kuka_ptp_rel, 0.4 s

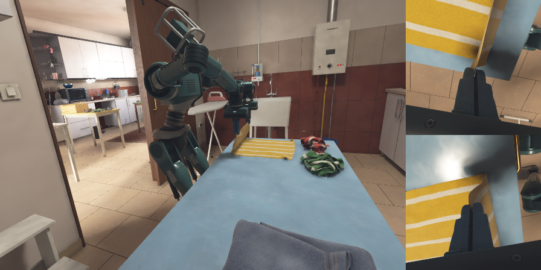R joints 106 31 -120 115 -87 65 -10, 385 -110 919, 0 0 -100, -100 0 0, 2. L joints 73 43 -82 117 77 -92 -17, 389 149 918, 0 1 -100, -100 0 0, 2. Torso joints 414. Base. Camera 638 -1060 1172, -41 88 -25, 91 40 -8

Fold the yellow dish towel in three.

R: PTP_REL {A1 -5.54, A2 -4.08, A3 0.92, A4 -15.82, A5 10.29, A6 3.14, A7 -14.28}
R: GRIP(0.2)
L: PTP_REL {A1 -0.68, A2 -5.64, A3 -0.28, A4 -15.68, A5 5.36, A6 -1.36, A7 -9.63}
L: GRIP(0.2)
